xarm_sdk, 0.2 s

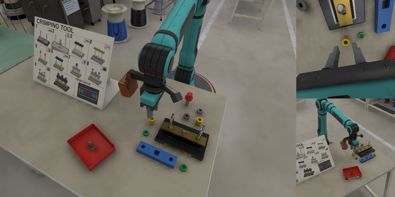R 731 58 79, -1 0 -100, 100 5 -1, 35. Base. Camera 1091 218 564, -61 -31 -73, -47 88 3
arm.set_servo_cartesian([730.7, 58.1, 79.0, -179.6, -0.2, 92.8])
arm.set_gripper_position(267)
base.move(0.0, 0.0, 0.0)

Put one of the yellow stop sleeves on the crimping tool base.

arm.set_servo_cartesian([730.3, 56.9, 68.6, -179.8, 0.0, 92.7])
base.move(0.2, 0.2, 0.0)
